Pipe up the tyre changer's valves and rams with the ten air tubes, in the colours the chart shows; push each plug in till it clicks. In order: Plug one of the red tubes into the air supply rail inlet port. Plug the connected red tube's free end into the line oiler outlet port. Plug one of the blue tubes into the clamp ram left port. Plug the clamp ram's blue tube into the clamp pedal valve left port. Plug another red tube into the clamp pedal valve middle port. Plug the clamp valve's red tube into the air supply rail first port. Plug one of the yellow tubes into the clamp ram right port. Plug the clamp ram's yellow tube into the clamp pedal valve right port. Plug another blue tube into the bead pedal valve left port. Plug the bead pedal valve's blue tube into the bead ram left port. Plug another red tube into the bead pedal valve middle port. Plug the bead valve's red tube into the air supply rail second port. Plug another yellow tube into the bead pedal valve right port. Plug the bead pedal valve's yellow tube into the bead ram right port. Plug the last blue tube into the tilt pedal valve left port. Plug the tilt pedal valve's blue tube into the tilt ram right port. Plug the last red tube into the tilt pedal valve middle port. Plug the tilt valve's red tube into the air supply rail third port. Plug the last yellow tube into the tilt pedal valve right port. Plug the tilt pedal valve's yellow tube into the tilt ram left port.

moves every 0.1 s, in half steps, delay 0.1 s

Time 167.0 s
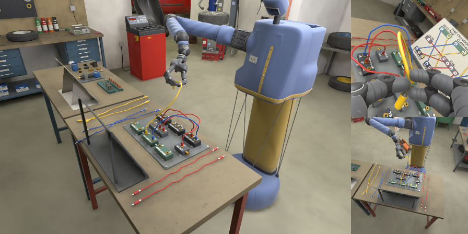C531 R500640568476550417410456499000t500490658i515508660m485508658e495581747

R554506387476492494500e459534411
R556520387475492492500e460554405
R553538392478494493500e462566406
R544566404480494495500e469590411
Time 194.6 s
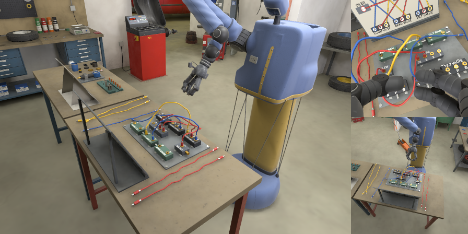C531 R516644553451581470480523595015t500481659i515518660m485518660e511516655

R448476521468570465500e467528572
R446484522471570466500e468532562
R445488520473572467500e468536555
R443494520474574469500e471538548
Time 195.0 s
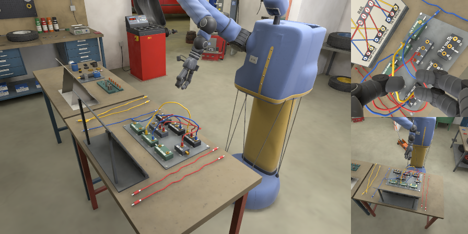C531 R505638557459587474537542583015t500481659i515518660m485518660e505520671

R441498521476576469500e472540546
R439502521476576471500e473540540
R439504521479576472500e476540535
R439502521481576474500e478538528
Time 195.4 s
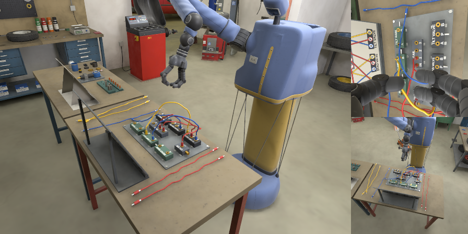C531 R492639562467592479583539540015t500481659i515518660m485518660e499528680

R439504521484578475500e479538524
R439504521484580475500e480536519
R440504523486578477500e482536517
R440504523488578478500e494512510
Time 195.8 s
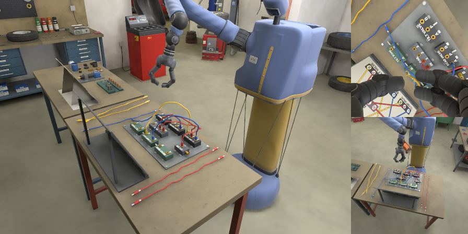C531 R478640566475595484596522481015t500481659i515518660m485518660e495535686

R437504522488580478500e499502502
R441500519491580480500e493512498
R439506521493582481500e484528496
R439510521494582483500e484532492
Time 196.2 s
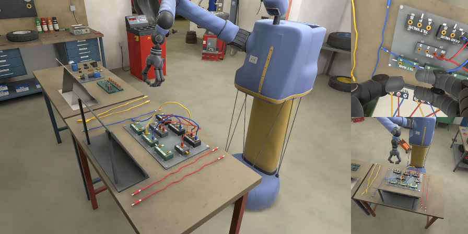C531 R464642572483598489570504429015t500481659i515518660m485518660e494537687

R439514521496582483500e494512485
R443520520496582484500e497510478
R447522519499582488500e488526476
R447534519501582487500e482542476
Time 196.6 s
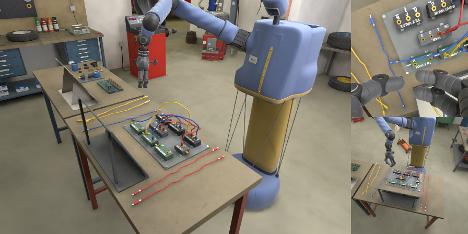C531 R451646576491599494515495401015t500481659i515518660m485518660e492540684

R449548519501582487500e486532468
R454564516502582491500e486536468
R462574512502578493500e481552472
R474584511501566496500
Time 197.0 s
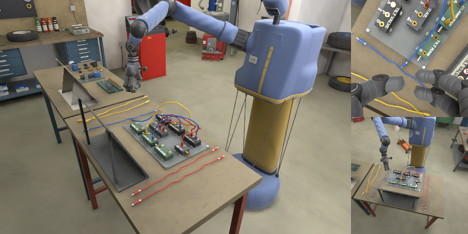C531 R439656580498600498455498411015t500481659i515518660m485518660e489547678

R485586508501550498500
R495576503500536500500
R502558500500524502500
R504528499e494522493
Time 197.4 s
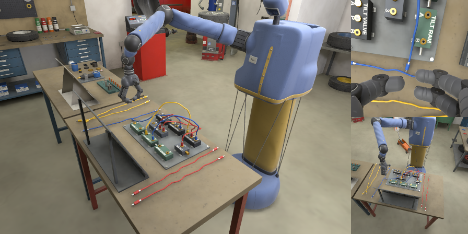C531 R435673582501600500425501434015t500481659i515518660m485518660e485560676

R504508499e499508494
R504496499498500500500e499504496
hold
hold
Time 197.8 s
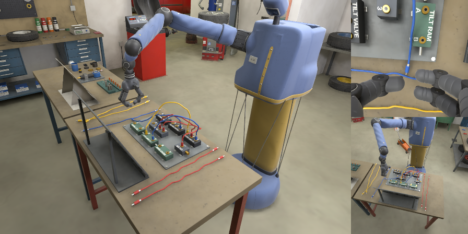C531 R435679582500600500420500440015t500481659i515518660m485518660e484562676

R507538494488502493500
R510578489475506483500
R509598496472508480500
R509590494475506483500e484584543
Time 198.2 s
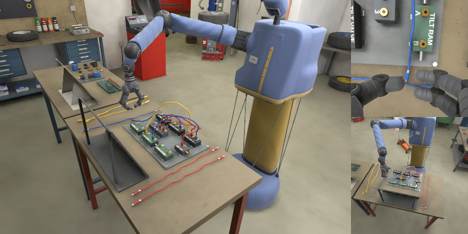C531 R436687581506599492419500442015t500481659i515518660m485518660e482570681

R509576494481504488500e490564525
R507556496488504493500
R506540499493502498500
R502528500
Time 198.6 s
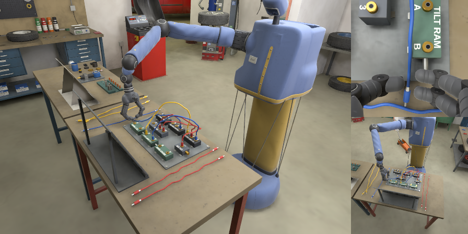C531 R437704579515597479417501445015t500481659i515518660m485518660e480583687

R502516501
Ri500502503
R504510501i500503504
Ri500504505
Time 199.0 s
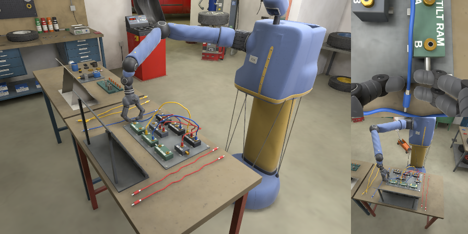C531 R437707580514596477416499445014t500481659i515516657m485518660e480585689

hold
R509508502i500506506
R512508505i500507506
Ri500507506
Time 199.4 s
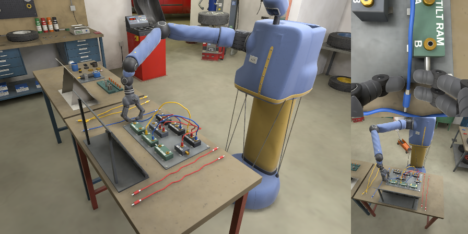C531 R437707580514596476416498445013t500481659i515515658m485518660e480586690

Ri500506506
hold
Ri500506505
R506508499505502497500t500496500i500510505m500504500
R505500497507516494500t500494500i500514505m500506500
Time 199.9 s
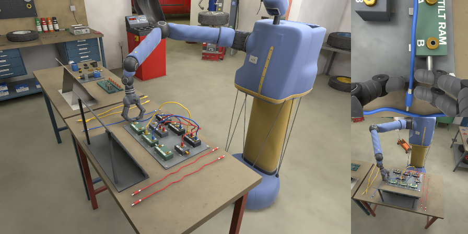C531 R438707581514596476416498446014t500481659i515517660m485518660e480586691

R503494495511532493500i500515504
R499494494512550491500i500515504m500503500e499508478
R498498490514562488500i500513503
R498504490510550489500
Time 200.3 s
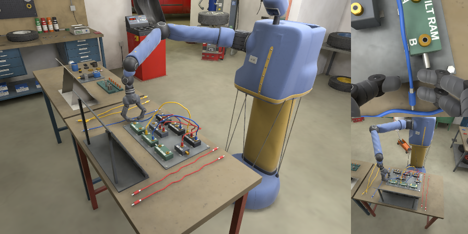C531 R438707580513597478406505466026t500475659i515523661m485524660e480587690

R501512496507530494500i500498498
R502506501503514497500i500492497
Ri500491497
Ri500493498
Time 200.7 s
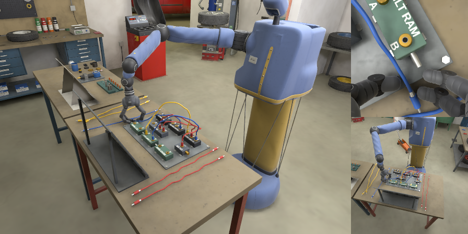C531 R437709579512597479401511492029t500475659i515529662m485524660e479590688

Ri500497499
hold
hold
Rt500503500i500496500m500496500
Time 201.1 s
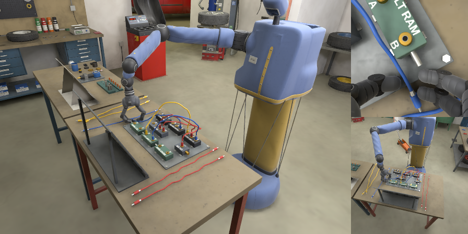C531 R437709579513597479401511492026t500475659i515523660m485524660e479590688

R502498500t500504500i500495500m500495500
Rt500504500i500495500m500495500
R504498499t500504500i500495500m500495500
Rt500504500i500495500m500495500
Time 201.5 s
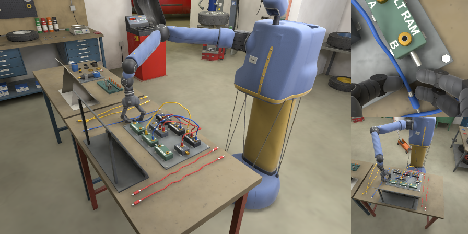C531 R437709579513597479401511492018t500478659i515519660m485519660e479590688

Ri500495500m500495500
Rt500504500i500495500m500499500
Rt500504500i500495500m500501500
Rt500505499i500495500
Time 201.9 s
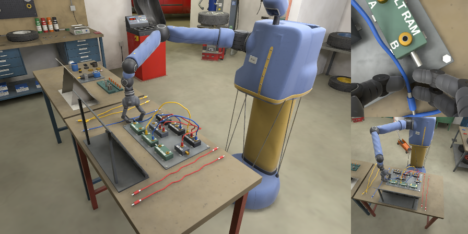C531 R437709579513597479401511492010t500482659i515513660m485516661e479590688

Rt500505499i500495500
Rt500505499i500495500
Rt500505499i500495499
Rt500505499i500495499
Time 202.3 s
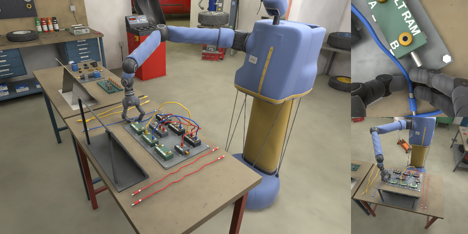C531 R437709579513597479401511492005t500486659i515508661m485518661e479590688

Rt500504497i500496498m500496498
Rt500511493i500491494m500489495
Rt500517488i500486491m500484492
Rt500518487i500485490m500485492
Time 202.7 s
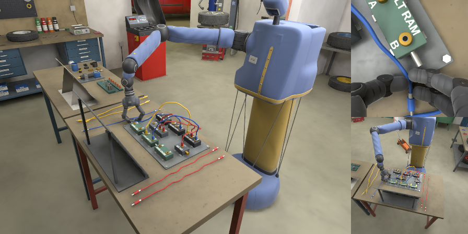C531 R437709579513597479401511492000t500488659i515507660m485514659e479590688

Ri500484491m500488493
Rt500518488i500483491m500490494
hold
Rt500518487i500482490m500490494
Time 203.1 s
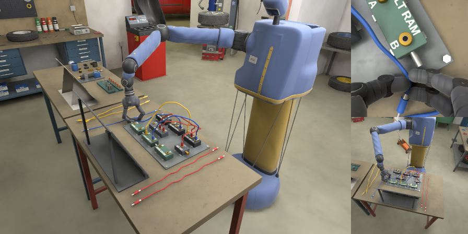C531 R437709579513597479401511492000t500489658i515507660m485509657e479590688

Rt500519487m500489494
hold
R502494500
R502490501i500481490
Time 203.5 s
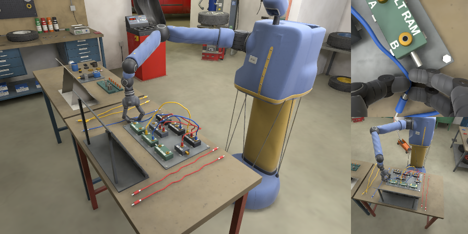C531 R437709579513597479401511492000t500489658i515508660m485508658e479590688

R502482501t500519486i500481489
R504470499
R504454499
R504444499e502476500
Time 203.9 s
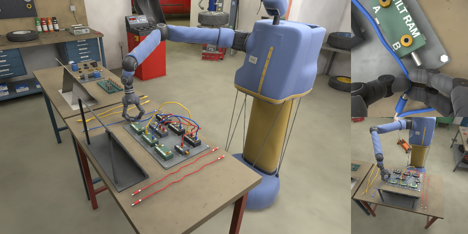C531 R437705579512597479401511492000t500489658i515508660m485508658e479589689

R504460499e501482498
hold
hold
hold
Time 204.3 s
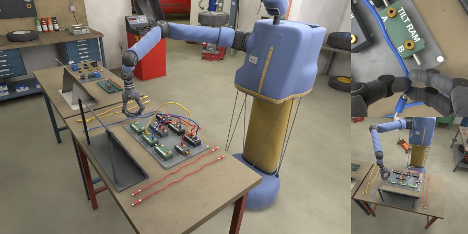C531 R437699579512597479401511492000t500489658i515508660m485508658e480585689

hold
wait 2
R502494500
hold
hold
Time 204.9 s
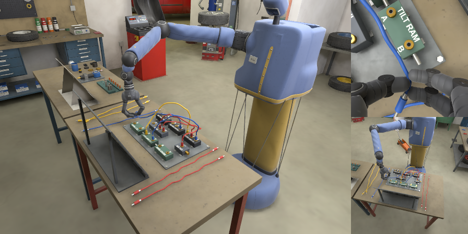C531 R437699579512597479401511492000t500489658i515508660m485508658e480584689

hold
hold
hold
hold
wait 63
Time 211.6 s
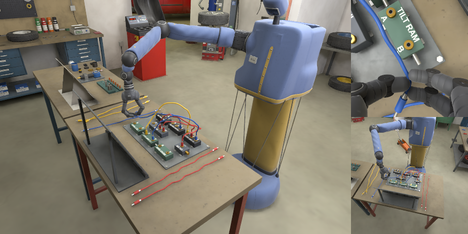C531 R437699579513597479401511492000t500489658i515508660m485508657e480584689

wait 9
Rm500490494
hold
hold
Rt500520486
hold
hold
hold
hold
hold
hold
hold
R511468487498496499500
R522438472497490495500
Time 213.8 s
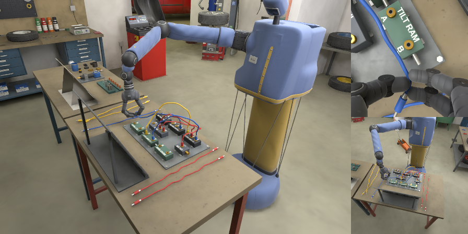C531 R437698579513597479401511492000t500489659i515508660m485508657e480584689

R533408459494484493500e504462468
R537396452494480491500e507454461
R537388450493480489500e507456455
R538388447493480487500e510454448
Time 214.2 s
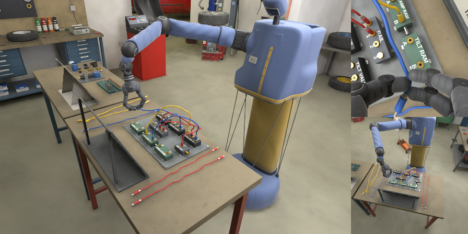C531 R443679570521595477404516479000t500489659i515508660m485508657e481577685

R540392445491480488500e511456446
R545392439489478488500e516444440
R551402432486474487500e518446432
R555412422484472485500e519456419
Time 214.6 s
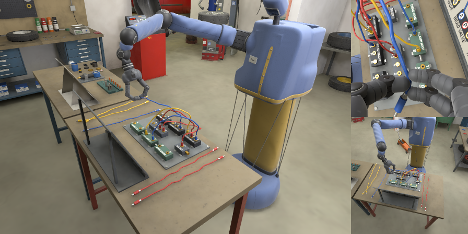C531 R452656557533591474410522463000t500489659i515508660m485508657e484565676

R561432413482470484500e516480416
R566446407477468483500e515494410
R568466403475466482500
R571480398470468481500
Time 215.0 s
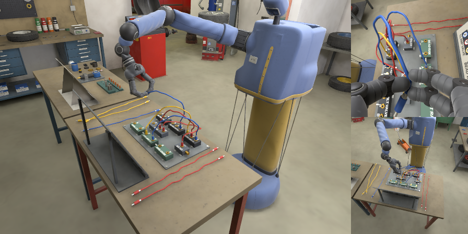C531 R465642538549582471424524440000t500489659i515508660m485508658e487558660

R573490395468468481500
R571498398467470482500
R575502395465472482500e510554423
R573510397463474483500
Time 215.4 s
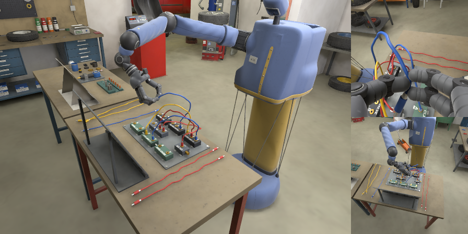C531 R478640518565569468442519421000t500489659i515508660m485508658e490564641

R572522400463476484500
R568540403463480484500
R560570417468484485500
R546594435472490488500
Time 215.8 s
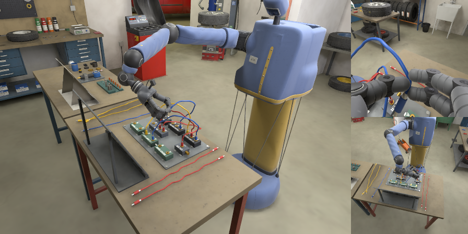C531 R494644496579551466460502409000t500489659i515508660m485508658e493578625

R531612457482494492500i500480489
R517618477488498495500
R510610489
R503592497
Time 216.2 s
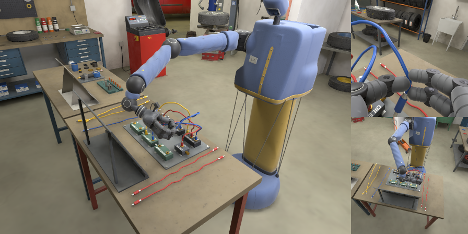C531 R501670485585541465466491406000t500489659i515508660m485508658e497597615

R502568500
R504550501
R504526501
hold
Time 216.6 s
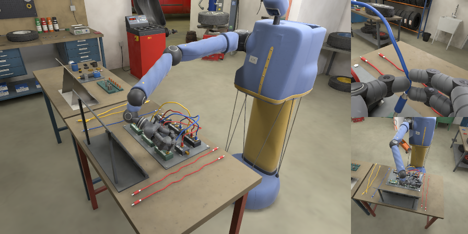C531 R501683485584540465465491407000t500489659i515508660m485508658e499607612

hold
hold
hold
hold
